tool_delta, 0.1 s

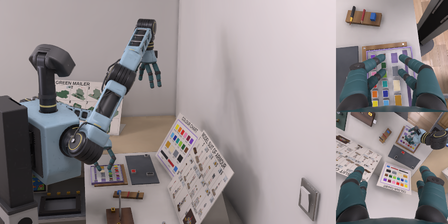R -79 467 1845, 0 100 0, -63 0 78, 112, tips 19 -66 131, 19 66 131, -19 66 131, -19 -66 131. L -263 873 1870, 12 87 -48, -99 9 -9, 27, tips 19 22 131, 19 -21 131, -19 -21 131, -19 22 131. Base. Camera 931, 1 31 95, 100 -2 0

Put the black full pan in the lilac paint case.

R499499500t500500500i500500500m500500500r500500500 L496455492474499543499i500500500m500500500r500499500 B500500500
